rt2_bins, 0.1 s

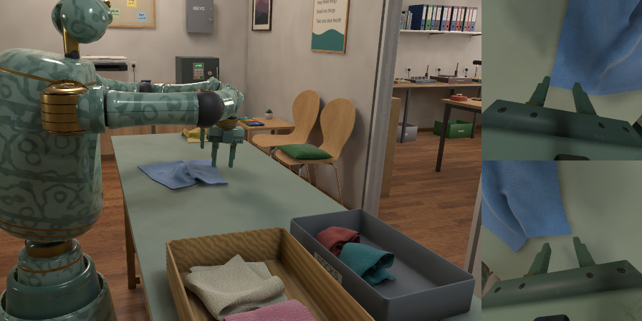R 531 10 76, -8 2 -100, 99 -10 -8, 44. L 555 257 74, -6 1 -100, -99 9 6, 45. Base. Camera 148 -1268 469, 32 91 -28, 95 -32 2

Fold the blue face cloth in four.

0 129 130 127 128 128 128 152 128 131 127 128 129 128 151 128 128 128
